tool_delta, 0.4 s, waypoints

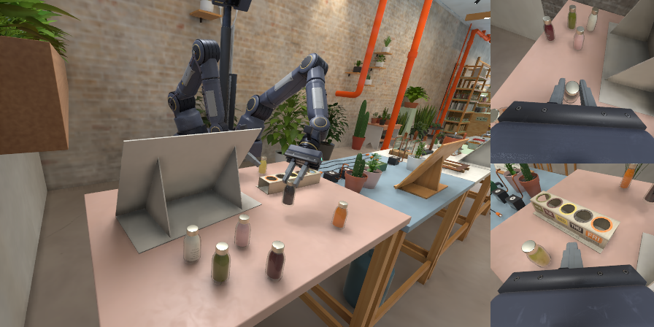R 82 328 951, 80 55 -24, -29 0 -96, 0. L 168 278 667, -45 66 -61, -80 0 60, 27. Base. Camera 403, 3 33 94, 100 -9 0

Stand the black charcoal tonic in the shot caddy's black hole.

R500499500 L440588374491500508489
